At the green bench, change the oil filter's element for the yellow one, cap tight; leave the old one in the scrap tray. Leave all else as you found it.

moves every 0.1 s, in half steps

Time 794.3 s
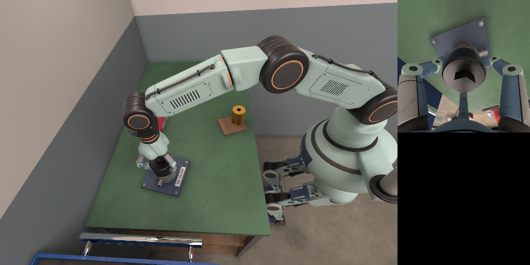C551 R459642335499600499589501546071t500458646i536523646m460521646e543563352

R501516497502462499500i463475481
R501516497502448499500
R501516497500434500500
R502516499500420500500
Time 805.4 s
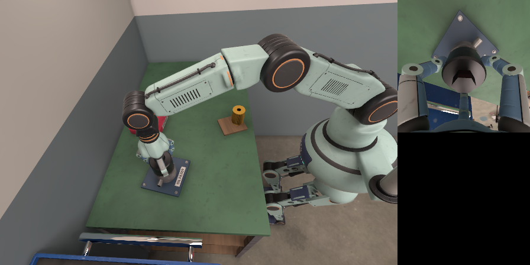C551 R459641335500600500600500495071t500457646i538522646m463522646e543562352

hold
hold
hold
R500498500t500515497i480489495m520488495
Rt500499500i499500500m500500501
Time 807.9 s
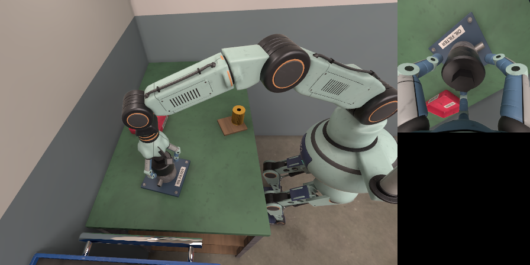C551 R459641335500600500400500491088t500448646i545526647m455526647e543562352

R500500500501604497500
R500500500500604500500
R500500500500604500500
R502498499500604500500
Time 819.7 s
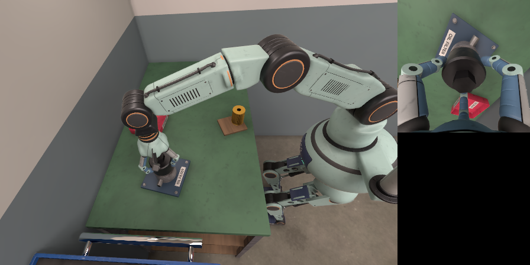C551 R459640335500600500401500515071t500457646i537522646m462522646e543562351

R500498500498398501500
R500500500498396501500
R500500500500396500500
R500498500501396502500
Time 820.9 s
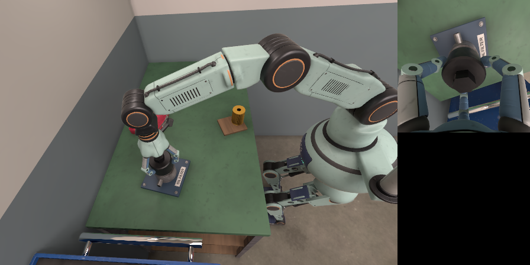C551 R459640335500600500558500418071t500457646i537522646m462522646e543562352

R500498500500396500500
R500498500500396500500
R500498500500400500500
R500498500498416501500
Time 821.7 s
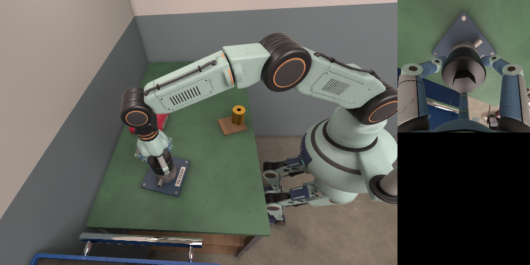C551 R459638335500600500600500501071t500457646i537522646m462522646e543561351

hold
hold
hold
R502474499
R504448498501504502500
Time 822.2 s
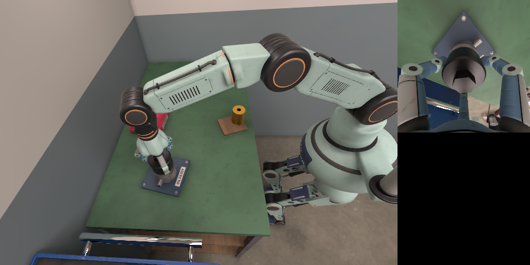C551 R459636335500600500600500501071t500457646i537522646m462522646e544561352

R517434493501518502500
R531440487500532500500
R541462483500542500500
R546490481502548499500
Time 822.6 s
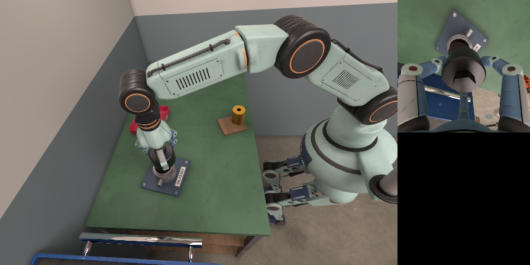C551 R465625332499600500598501480071t500457646i537522646m462522646e550551351

R548502480501550497500
R548502480499550498500
R548502480500550500500
R548502480500552500500
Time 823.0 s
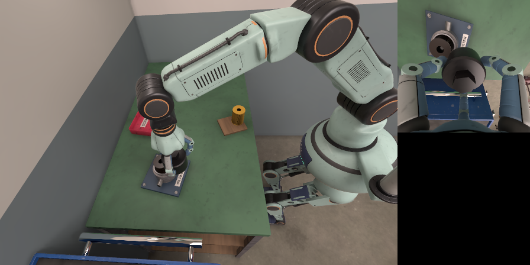C551 R475625328499600501584501445071t500457646i537522646m462522646e557542351

R548502480499552498500
R548500480501550497500
R547502478502550499500
R547506478500552500500
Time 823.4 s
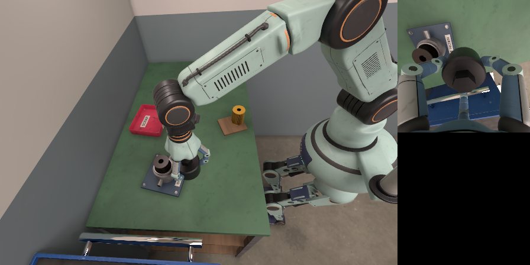C551 R486626323500600501557501418071t500457646i537522646m462522646e563536350

R548518480499552498500
R546536481499548498500
R539564484500540500500
R526584489500528500500
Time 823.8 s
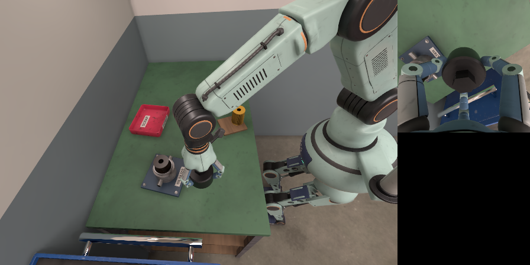C551 R496634319500600501525501403071t500457646i537522646m462522646e567533349

R515590494499516498500
R506582498
R501566502500502500500
R501554502
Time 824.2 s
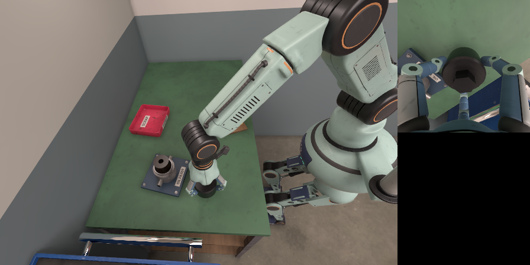C551 R497652318501600501517501401071t500457646i537522646m462522646e561539346

R500540500
R500530500
R500514500
hold
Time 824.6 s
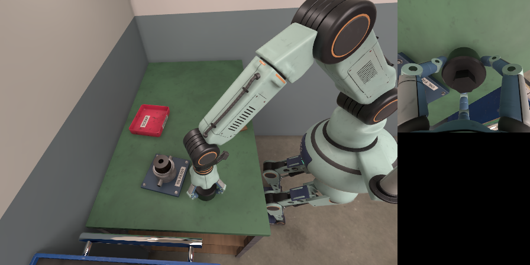C551 R497658318500600501517501401071t500457646i537522646m462522646e559541346

hold
R499502498t500525493i470482488m530481489
R499500498t500509499i489493498m511493498
Rt500499500i501500500m499500500
R500496500t500497500i502502500m497501500
R500472500t500495500i504502500m496502500
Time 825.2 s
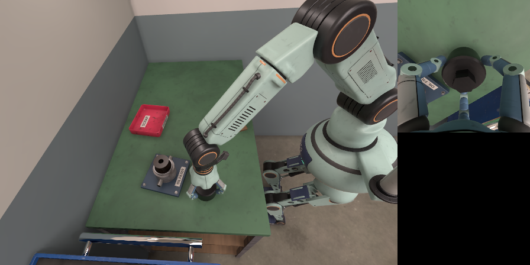C551 R497658318500600501517501401076t500454646i539523646m460523646e559541346

R500444500t500491500i508505500m492504500
R502418499
R498404501500502500500t500495500i505503500m496503500
R489400505498512501500t500499500
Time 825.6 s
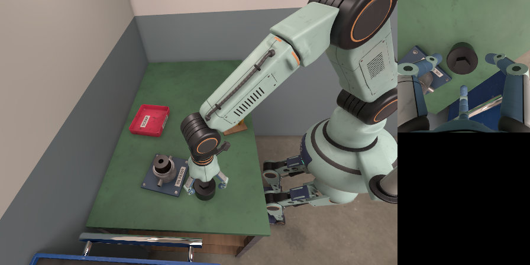C551 R497642318500600500516500401092t500446646i546527646m454527646e565535348

R480412510494524502500
R471442514493536505500
R464474517492546506500
R458492520490550506500
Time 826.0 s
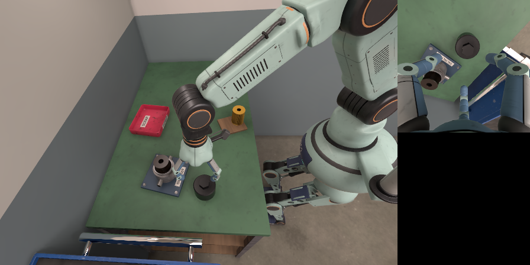C551 R491628321496600496491496400092t500446646i547527646m454527646e568532351

R456496520489552509500
R461498521489552509500
R463498520489552509500
R460498519490550508500
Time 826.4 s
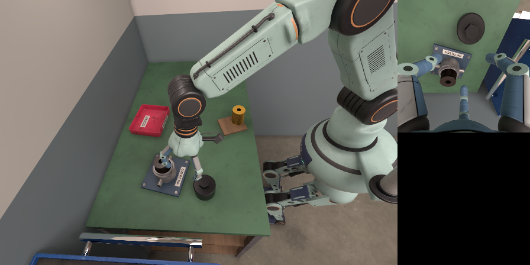C551 R482627325487599490454486412092t500446646i547527646m454527646e567532354

R458498520490550508500
R460498519489550509500
R460498519489550509500
R460498519490552508500
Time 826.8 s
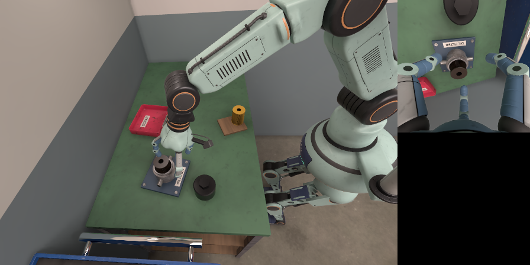C551 R473627329477597489426476437092t500446646i547527646m454527646e565533356

R460498519490552506500
R460500519490550506500
R462504518490548508500
R470508512492540508500
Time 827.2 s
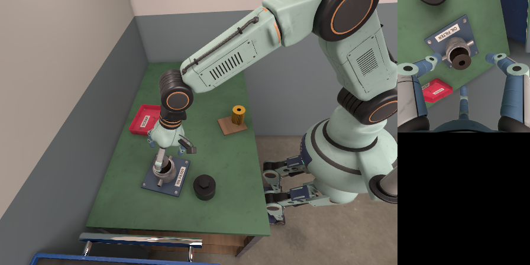C551 R464627334469595492410468471092t500446646i547527646m454527646e562536356

R480512508493526505500
R489510505497514503500
hold
R500500500
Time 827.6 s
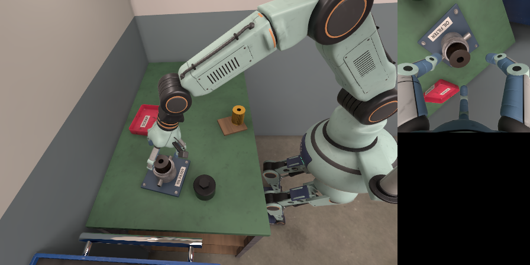C551 R461629335466594494408465484092t500446646i547527646m454527646e561537356

R500500500500500500500
hold
hold
R496520502t500506500i496497500m505497500
R492540501
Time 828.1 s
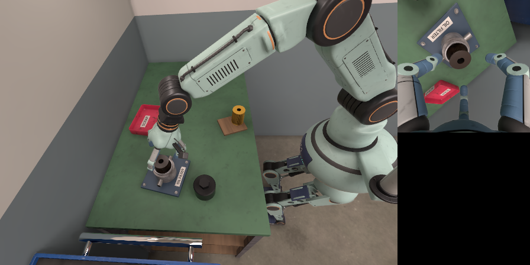C551 R461632335466594494408465484088t500449646i545526646m456526646e560538356

R494546500i496497500
R498540501t500505500i495497500m504497500
R500538500t500501500i498499500m501499500
R500534500t500509499i488493499m512493499
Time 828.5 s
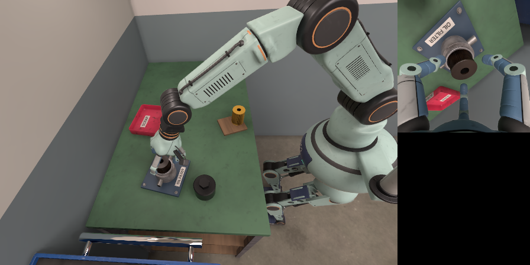C551 R460641335466594494408465484078t500453646i541523646m459524646e557541355

R500520500t500501500i498499500m502499500
Rt500509499i489494498m511493498
R500500500t500498501i503502501m496502501
hold
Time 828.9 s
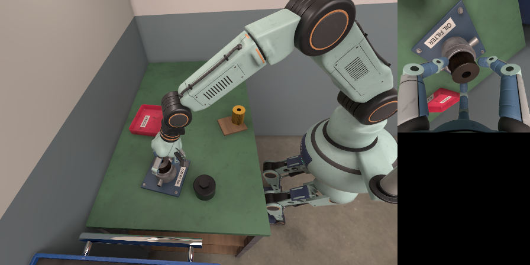C551 R460642335466594494408465484065t500459646i535520646m466520646e556542355

hold
Rt500505500i496498500m504498500
Rt500505500i495497500m504497500
Rt500505500
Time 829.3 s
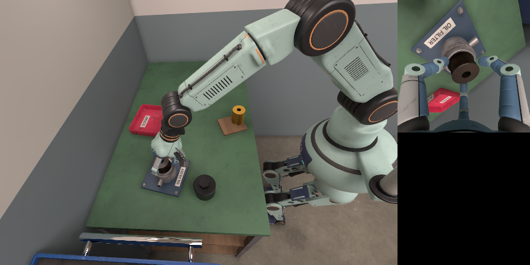C551 R460642335466594494408465484063t500461647i534520647m465520647e556542355

Rt500505500i495497500m504498500
Rt500505500i495497500m504498500
Rt500505500i495497500m504498500
Rt500501500i499500500m504498500
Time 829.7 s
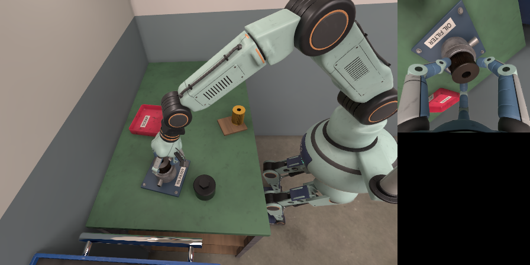C551 R460642335466594494408465484055t500464647i531518647m470517647e556542355

Rm504498500
Rm504498500
Rt500505499i494496498m504498499
Rt500518494i478487491m519489492
Rt500530487i465479480m533481481
R500498500t500536483i460477474m538478475
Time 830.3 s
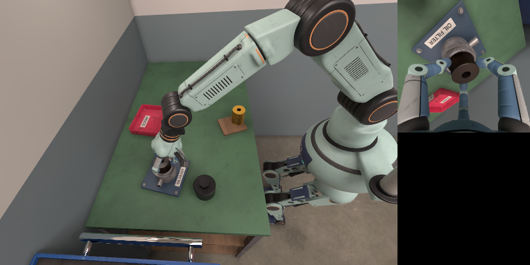C551 R460642335466594494408465484051t500465647i529517646m473516646e556542355

R500492500i461477475
R498478501m537479476
R498452501
R499426503t500532485
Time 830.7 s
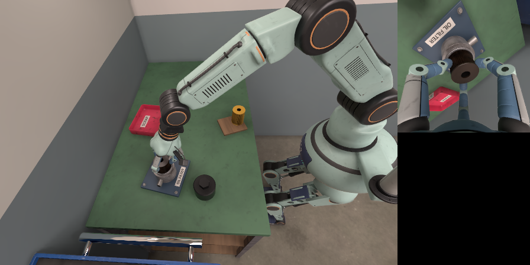C551 R460639335467594494407466484048t500467646i529516646m473515646e557541355

R499398507499502503500
R493396525499504503500
R481422558500510500500
R473474585501514497500
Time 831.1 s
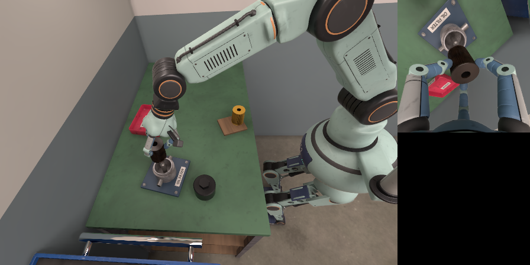C551 R458620341466594495407465488048t500468646i529516646m473515646e561537358

R465504597501516497500
R464514600499516498500
R467516598499516498500
R467518598501516497500
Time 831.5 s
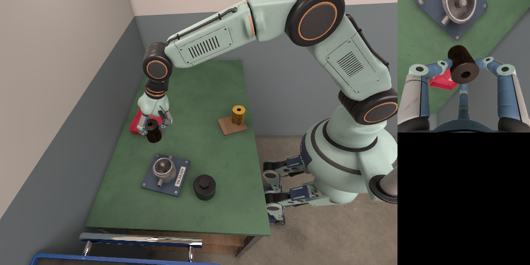C551 R451622363468595498405467499048t500468646i529516646m473515646e555543365

R467520596502516499500
R467524596502516499500
R465526599502516499500
R468530594499514498500i460479475
